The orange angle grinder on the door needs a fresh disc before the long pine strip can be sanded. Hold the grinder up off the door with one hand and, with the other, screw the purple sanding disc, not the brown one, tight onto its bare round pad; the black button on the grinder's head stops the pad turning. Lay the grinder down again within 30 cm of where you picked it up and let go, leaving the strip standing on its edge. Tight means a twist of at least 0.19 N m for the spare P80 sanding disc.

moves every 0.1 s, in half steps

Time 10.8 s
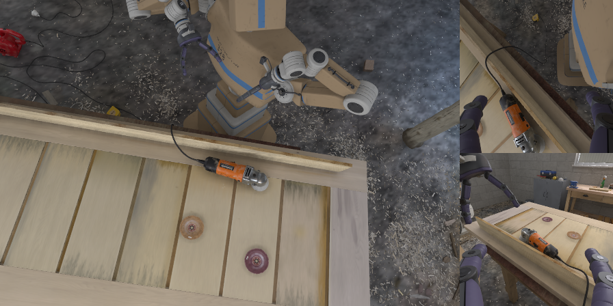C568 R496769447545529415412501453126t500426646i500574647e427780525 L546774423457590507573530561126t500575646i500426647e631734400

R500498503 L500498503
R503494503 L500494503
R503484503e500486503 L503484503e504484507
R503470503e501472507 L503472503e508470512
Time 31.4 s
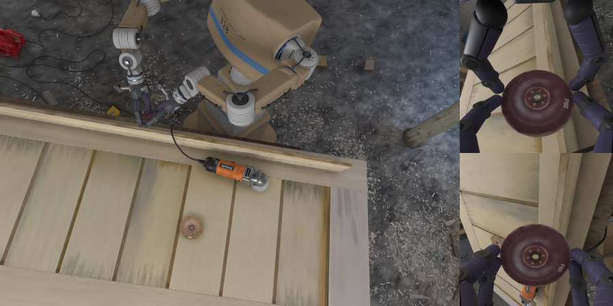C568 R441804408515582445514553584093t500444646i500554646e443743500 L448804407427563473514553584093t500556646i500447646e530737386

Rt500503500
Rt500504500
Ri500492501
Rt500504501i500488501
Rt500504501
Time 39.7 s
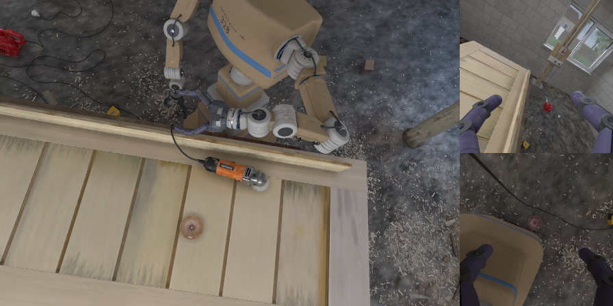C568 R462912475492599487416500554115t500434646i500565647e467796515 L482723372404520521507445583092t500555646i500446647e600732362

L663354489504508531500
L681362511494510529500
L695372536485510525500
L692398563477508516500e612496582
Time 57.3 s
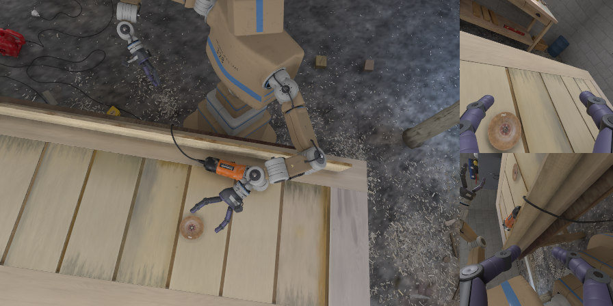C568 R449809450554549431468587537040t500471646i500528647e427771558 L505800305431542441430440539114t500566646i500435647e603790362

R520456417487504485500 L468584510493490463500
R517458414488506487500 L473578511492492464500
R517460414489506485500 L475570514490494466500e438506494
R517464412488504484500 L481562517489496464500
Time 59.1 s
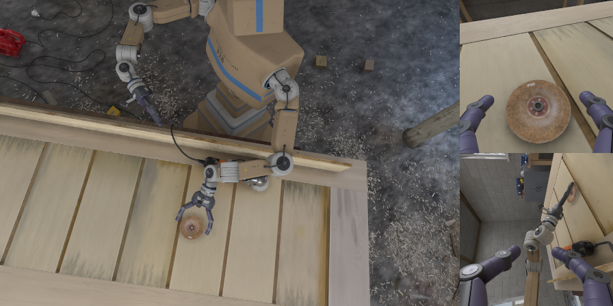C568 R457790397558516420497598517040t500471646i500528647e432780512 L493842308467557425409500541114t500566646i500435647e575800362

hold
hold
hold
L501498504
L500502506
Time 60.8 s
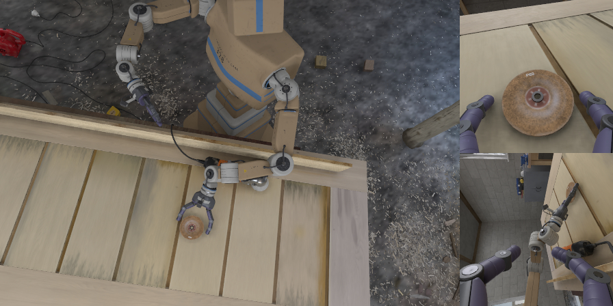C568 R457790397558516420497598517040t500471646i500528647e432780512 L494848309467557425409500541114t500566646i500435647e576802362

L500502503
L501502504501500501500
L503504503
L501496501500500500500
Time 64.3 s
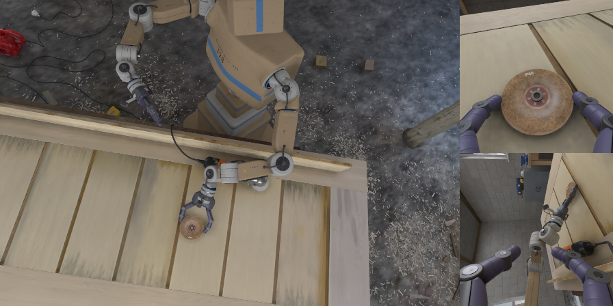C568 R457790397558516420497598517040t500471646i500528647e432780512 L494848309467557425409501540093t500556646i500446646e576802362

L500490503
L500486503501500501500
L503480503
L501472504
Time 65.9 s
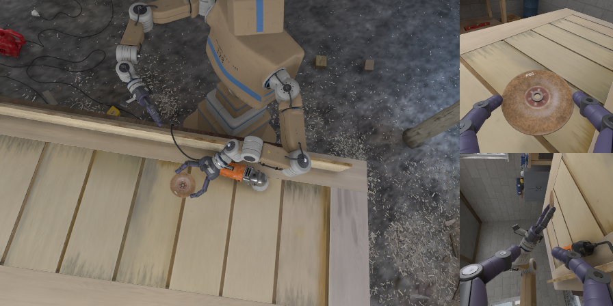C568 R457790397558516420497598517040t500471646i500528647e432780512 L485812344423552463448484584093t500556646i500447646e589791360

L482450573504538504500
L484450574503540503500
L482448576501540501500
L481450574501538501500
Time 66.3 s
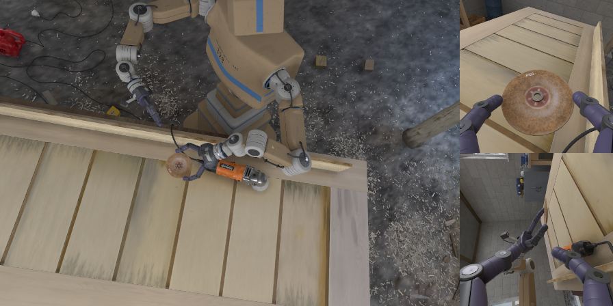C568 R457790397558516420497598517040t500471646i500528647e432780512 L481802360415551486473482595093t500556646i500447646e588788359

L480448573501538501500
L484452566500536500500
L488462552500528500500
L493478531500516500500
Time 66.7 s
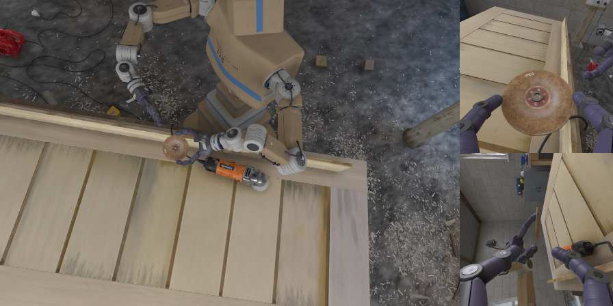C568 R457790397558516420497598517040t500471646i500528647e432780512 L478794371414551504493482598093t500556646i500447646e583785359

L496488517
L501494507500502500500
L501496504
hold
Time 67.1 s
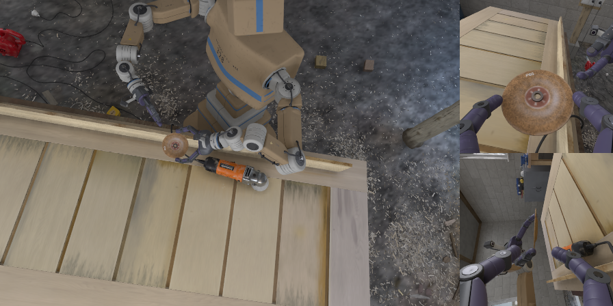C568 R457790397558516420497598517040t500471646i500528647e432780512 L478793373414551507497482598093t500556646i500447646e582784359

R504498499t500504500i500495500
R510498491
R519498483503500500500t500504500
R525498474t500505499i500492498
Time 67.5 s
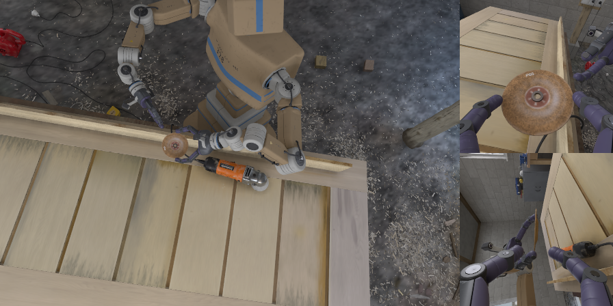C568 R459790394558516420497598518032t500475646i500524647e434779509 L477793373414551507497482598093t500556646i500447646e582784359

R525498471t500501500i500499500
R527500470501502501500
R525502471t500499501
R525502471
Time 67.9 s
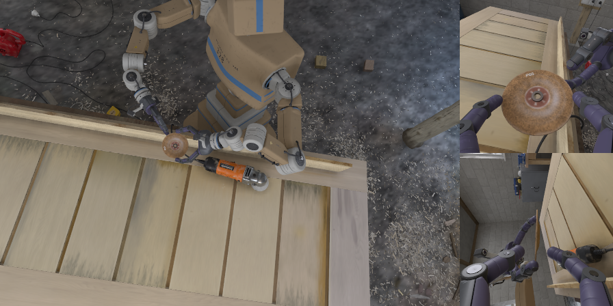C568 R464791387557518420497598519029t500476646i500522647e438779502 L478793373414551507497482598093t500556646i500447646e582784359

R522502474500500500500
R515502484
R507500493
hold
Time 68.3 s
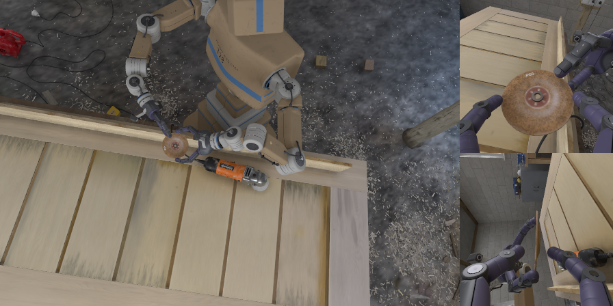C568 R468792382557518420497598520030t500476646i500522647e441779497 L477793373414551507497482598093t500556646i500447646e581784359

hold
Rt500505500i500495500
hold
Rt500505500i500495500
Rt500505500i500495500
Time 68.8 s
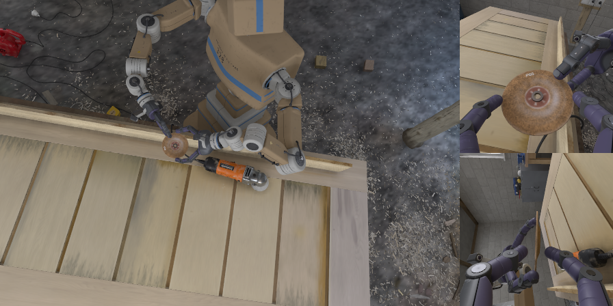C568 R468792382557518420497598519021t500481646i500518647e441779497 L477793373414551507497482598093t500556646i500447646e582784359

Rt500505500i500495500
Rt500505500i500495500
Rt500505500i500495500
Rt500505500i500495500
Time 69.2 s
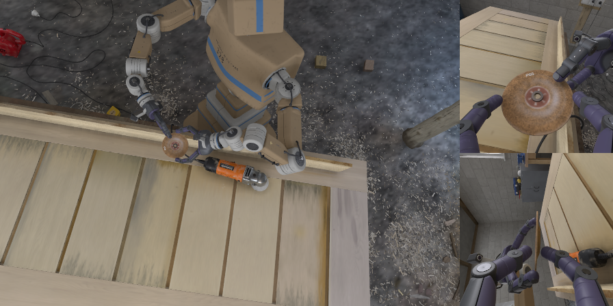C568 R468792382557518420497598519010t500487646i500513647e441779497 L478793373414551507497482598093t500556646i500447646e582784359

Rt500505500i500495500
Rt500505500i500494500
Rt500505500i500494500
Rt500504498i500494497
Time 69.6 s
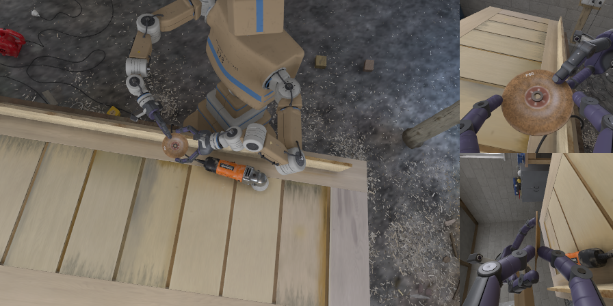C568 R468792382557518420497598519001t500491647i500509648e441779497 L478793373414551507497482598093t500556646i500447646e582784359

Rt500512493i500482490
Rt500520488i500471481
Rt500522487i500468479
R501496504
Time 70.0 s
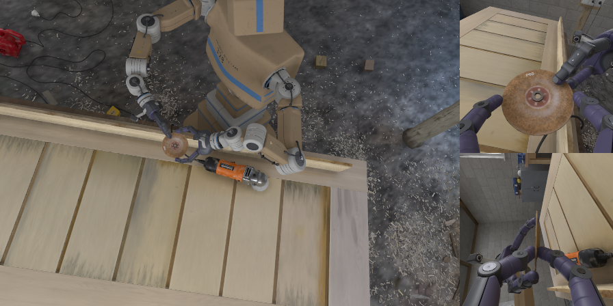C568 R468792382557518420497598520000t500493645i500507646e441779497 L477793373414551507497482598093t500557646i500447646e582784359

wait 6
Lt500496500i500505500
Lt500499500i500501500
Lt500502500i500498500
Lt500504500i500496500
Lt500509500i500489500
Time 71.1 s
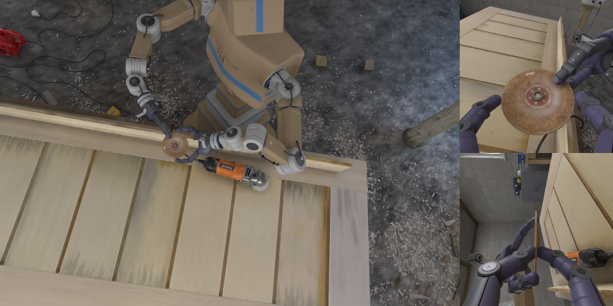C568 R468792382557518420497598520000t500493645i500507646e441779497 L477793373414551507497482598099t500560646i500445646e582784359

R503496506 Lt500509500i500489500
Lt500504500i500492500
R501496504 Li500498500
Lt500498500
hold
L504494502
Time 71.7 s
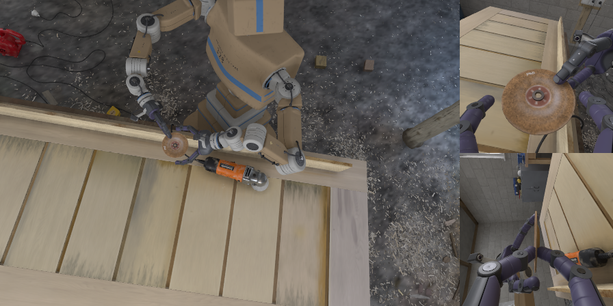C568 R468792383557518420497598520000t500493645i500507646e441779498 L478793373414551507497482598113t500565646i500436646e582784359

L513490502
L523484501
L534478502
L538474500e533478500
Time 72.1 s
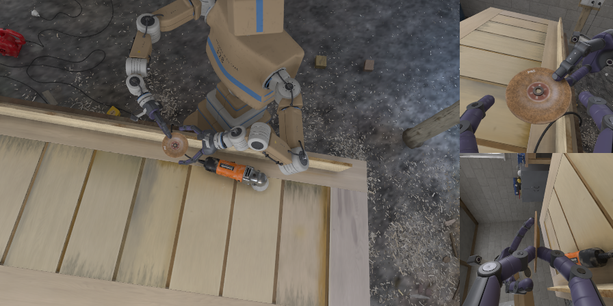C568 R468792383557518420497598519000t500493645i500507646e441779498 L482790372414551507497482598113t500565646i500436646e585783359

L541472501e541476503
L537474502
L528480501
L518486502
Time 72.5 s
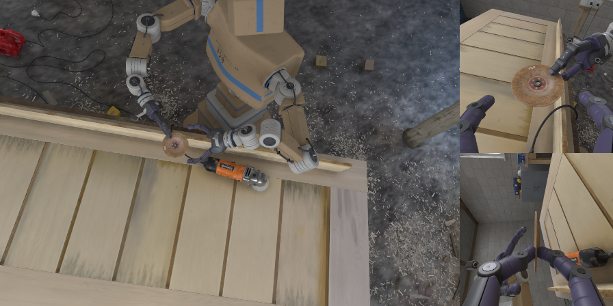C568 R468792383557518420497598519000t500493645i500507646e441779498 L489786372414551507497482598113t500565646i500436646e593779360

hold
hold
hold
R493500525503500503500 L507486502504500502500t500490500i500506500
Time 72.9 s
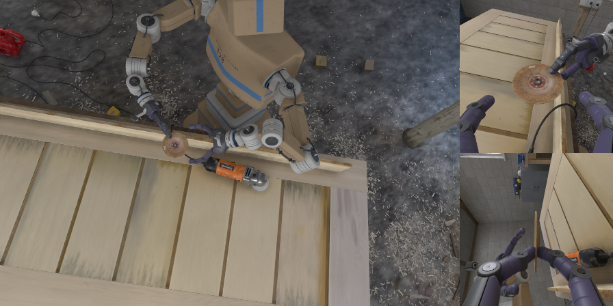C568 R468792383557518420497598519000t500493645i500507646e441779498 L490785372414551507497482598113t500565646i500436646e593779360

R484502547505500506500 L514474498508498506500
R474504575508500509500 L524458497511498512500
R467508592512500510500 L533448494515498516500t500501500i500506500
R464510600514498512500 L538442495516498518500t500502500
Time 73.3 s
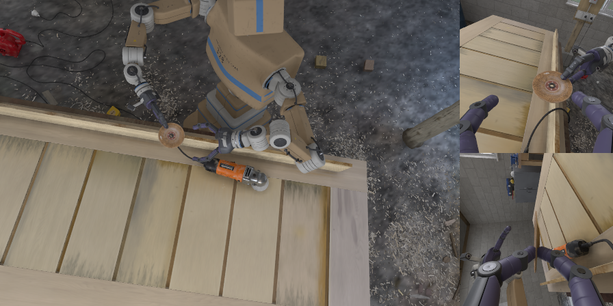C568 R463794396555526421491596525000t500493645i500507646e433776510 L495778370411544509497473596097t500556646i500442646e600779361

R464512603514498512500 L541442495515498516500t500501500
R465514602514498512500 L540444496513498515500t500497500
R464516603514498512500 L543442496512500516500i500506501
R467520600514498512500 L544444501509502516500i500501500
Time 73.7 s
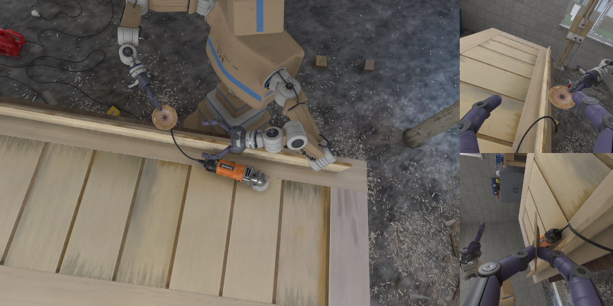C568 R455797417553538424483592534000t500493645i500507646e427772529 L503766369406532512499463593093t500555646i500446646e610779364

R470526598515498513500 L547446504508502515500
R471532599515498513500 L548448505506502513500i500498500
R474536599514498512500 L548450508506502513500
R478540595514498512500 L548450511504502513500
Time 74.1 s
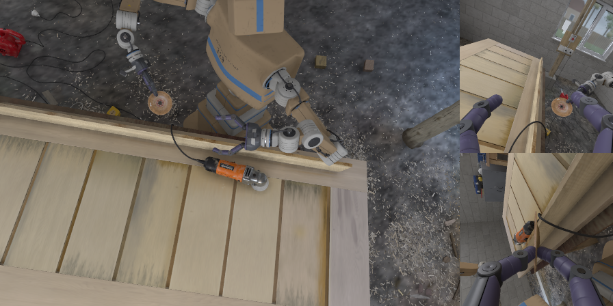C568 R449803435549548427476588542000t500493645i500507646e426769545 L512756369404523514504459591092t500555646i500447647e621778370

R480546597515500513500 L550450514502502511500
R483550594515500513500 L553452517499502511500
R484554590515498513500 L554456518499504511500
R487562584515498513500e512500546 L554458521498504510500
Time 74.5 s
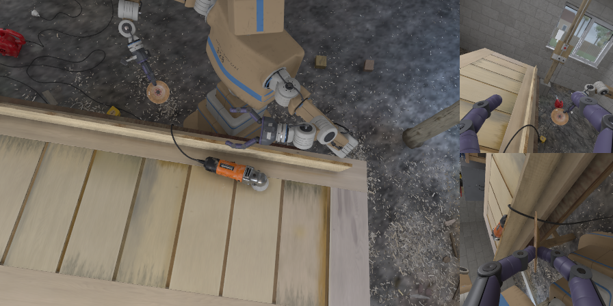C568 R445815456543561433467580551000t500493645i500507646e428770560 L524745372402514516509459591092t500555646i500446647e631776377

R492570577515500513500 L553460522498504510500
R500580562515500513500 L552462528497504508500
R508590550516498515500 L554464529495504507500e520506522
R513596535516498515500 L554468532493504504500
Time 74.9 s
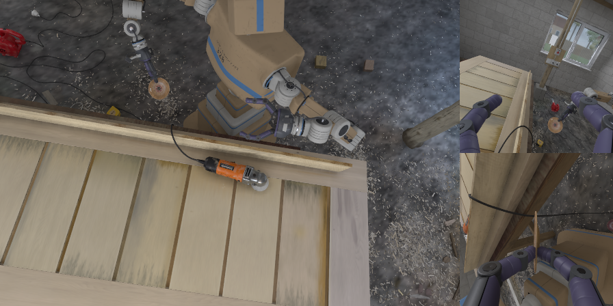C568 R444830469538570439460572557000t500493645i500507646e429772567 L534738377402509518513461591092t500555646i500446647e638776384

R516598526515500513500 L555470534494504503500
R520600517515500513500 L555474539493504501500
R522600512512500513500 L553476544490504501500
R525602510512500513500e486532458 L553480546487504498500
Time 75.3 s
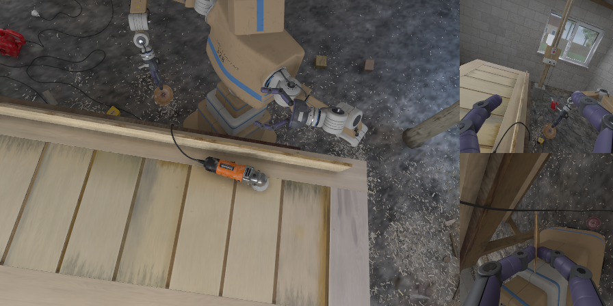C568 R447852473531579448453561564000t500493645i500507646e427779562 L545733384402508520516466593092t500555646i500446647e642777389

R524598508512502513500e489532456 L552484548489502497500
R524600505513502515500e490538447 L550490552487502495500
R525600504512500513500e493544444 L548494553485502492500
R525600501514500512500 L547498555485500489500
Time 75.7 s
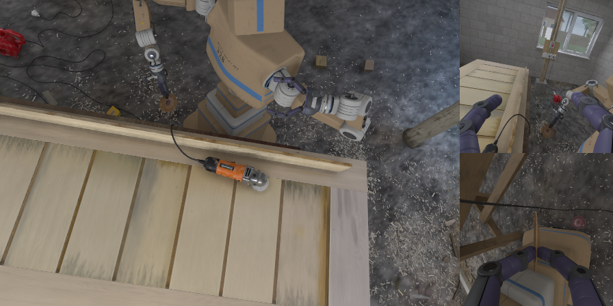C568 R453876475522587456448548570000t500493645i500507646e425787552 L557730395403514520516475596092t500555646i500446647e646777395

R526600498512500513500 L544502557484500488500
R527600494512500513500 L543508559484498485500
R526598490512502513500 L537512553484498485500
R529598484512502513500 L529510544488498487500
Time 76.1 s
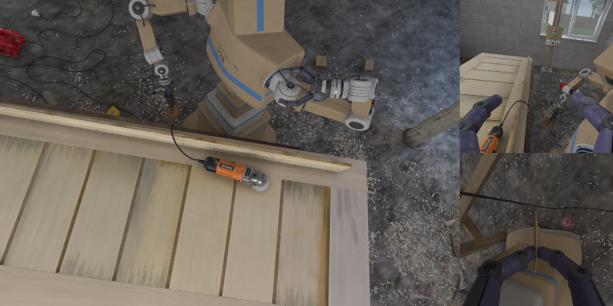C568 R458898474514593465444537574000t500493645i500507646e427800537 L566732406404525515512485598092t500555646i500446647e651774406

R529596482512500513500 L518508529491498490500
R531594480512500513500 L509504516
R531594477512500513500
R531594477512500513500
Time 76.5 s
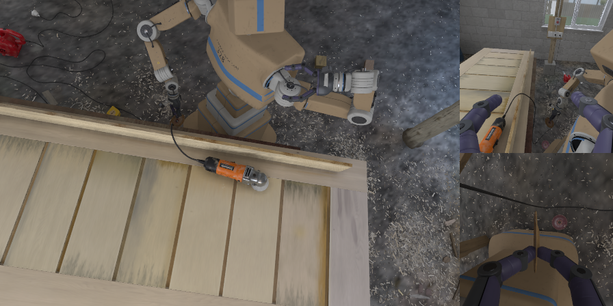C568 R464920469506596474441524577000t500493645i500507646e436814521 L569734410406530513510489599092t500555646i500446647e652774410

R531594477512500513500
R531596477512500513500
R529592476511500515500
R524574481508502512500
